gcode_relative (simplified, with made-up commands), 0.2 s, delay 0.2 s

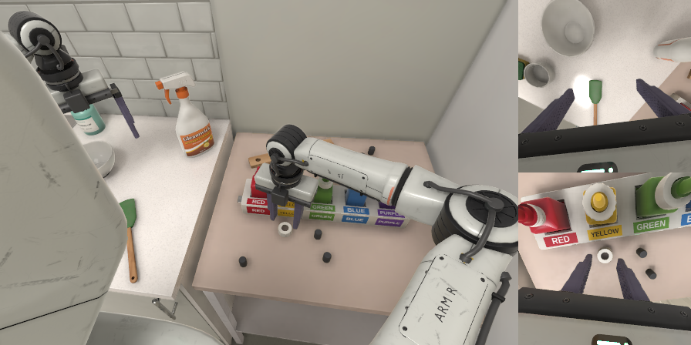R 469 -179 924, 0 0 -100, -32 -95 0, 51. L 537 261 1098, 0 0 -100, 64 -77 0, 128. Base. Camera 98 -192 1538, 64 12 -76, 12 -99 -6

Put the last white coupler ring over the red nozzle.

T1 G91 G1 X-0.8 Y-0.1 Z-1.5 A0.0 B0.1 C0.5 S50.9
